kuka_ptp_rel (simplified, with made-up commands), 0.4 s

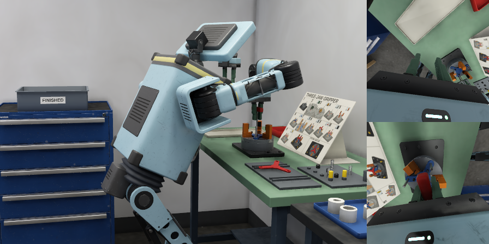R joints 135 12 -93 99 -73 88 -5, 428 14 168, 1 0 -100, -100 -2 -1, 17. L joints 149 59 -91 97 110 -114 -109, 455 359 307, 0 0 -100, 49 -87 0, 38. Torso joints 406. Base. Camera -628 -1768 487, 36 92 -17, 93 -36 1

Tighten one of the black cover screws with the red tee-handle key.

R: PTP_REL {A1 4.44, A2 -0.48, A3 -4.77, A4 -0.35, A5 4.14, A6 -4.32, A7 48.82}
R: GRIP(0.0)
L: PTP_REL {A1 0.17, A2 -0.05, A3 0.09, A4 -0.08, A5 0.06, A6 -0.15, A7 0.03}
SET_torso({t1 -1.0})
